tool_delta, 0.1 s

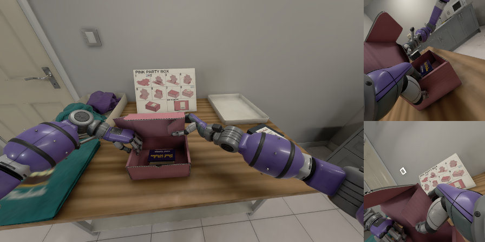R -32 314 393, -94 33 1, -7 -23 97, 40, tips 15 15 124, 21 71 125, 5 69 125, -12 69 122. L -202 412 342, 28 96 3, -96 28 -6, 3, tips 14 -40 123, 21 -58 126, 4 -58 127, -13 -59 122. Base. Camera 463, 0 59 81, 100 0 0

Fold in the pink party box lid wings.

R498498496500500499498t501502500i500500500m500500500r499501500 L500504510499501499497t507461477i499526487m501516492r501509497
